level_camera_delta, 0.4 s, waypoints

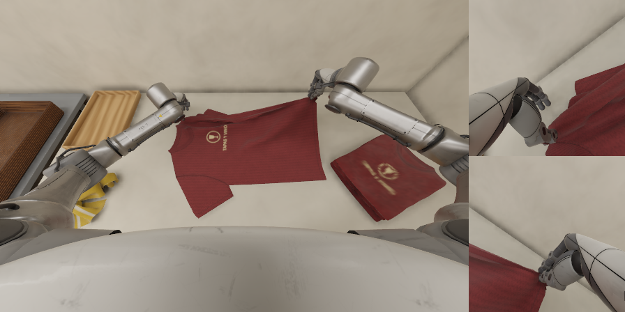R 321 476 561, 0 99 17, 0 -17 99, 0, tips 17 40 135, 25 53 135, 8 52 136, -11 51 132. L -249 622 598, 0 100 2, 0 2 -100, 49, tips 13 -18 134, 25 -83 135, 6 -84 135, -11 -84 132. Base. Head 0 60. Camera 675, 0 87 49, 100 0 0

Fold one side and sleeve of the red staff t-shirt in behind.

R500499501498500500500t505537481i495480490m498489494r500501500 L504532504t500500500i500500500m500500500r500500500 B500499501 E500500
